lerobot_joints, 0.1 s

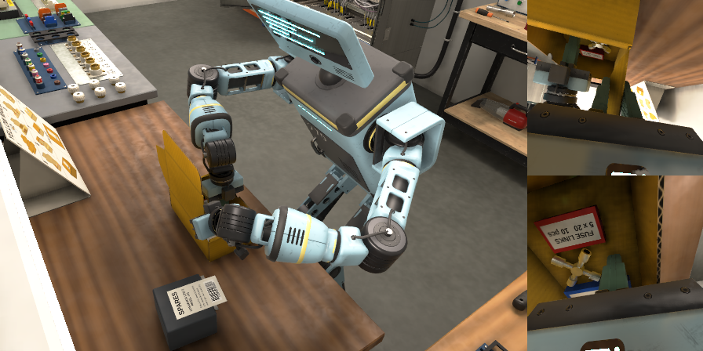R joints 127 9 -99 89 95 -78 -13, 499 31 815, 0 7 -100, -100 -3 0, 0. L joints 112 42 -71 81 121 -68 -56, 605 128 926, 2 -78 -62, 100 2 0, 18. Torso joints 314. Base. Camera 904 826 1688, -43 -64 -63, -85 52 5
{"right_j1.pos": 126.9, "right_j2.pos": 9.3, "right_j3.pos": -99.1, "right_j4.pos": 88.5, "right_j5.pos": 95.2, "right_j6.pos": -77.7, "right_j7.pos": -13.2, "right_grip.pos": 0, "left_j1.pos": 112.2, "left_j2.pos": 41.5, "left_j3.pos": -71.1, "left_j4.pos": 81.0, "left_j5.pos": 121.4, "left_j6.pos": -68.3, "left_j7.pos": -55.9, "left_grip.pos": 17, "t1.pos": 314.3, "forward.pos": 0.0, "left.pos": 0.0, "turn_left.pos": 0.0}

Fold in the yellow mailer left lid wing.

{"right_j1.pos": 126.2, "right_j2.pos": 9.3, "right_j3.pos": -99.5, "right_j4.pos": 88.3, "right_j5.pos": 94.8, "right_j6.pos": -77.0, "right_j7.pos": -13.5, "right_grip.pos": 0, "left_j1.pos": 113.7, "left_j2.pos": 40.9, "left_j3.pos": -73.3, "left_j4.pos": 80.1, "left_j5.pos": 122.6, "left_j6.pos": -67.3, "left_j7.pos": -56.4, "left_grip.pos": 17, "t1.pos": 312.6, "forward.pos": 0.0, "left.pos": 0.0, "turn_left.pos": 0.0}
